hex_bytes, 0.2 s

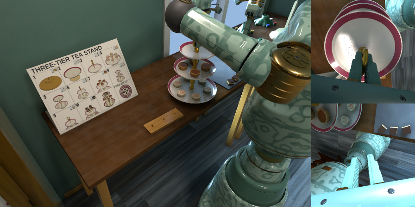R 423 458 1002, -21 91 -37, 46 42 78, 18. L 183 461 903, 0 100 0, 25 0 -97, 7. Base. Camera 752, 0 67 74, 100 0 0

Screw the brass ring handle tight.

800800800800800800D538037FA8017F0806D6DFFF800800800
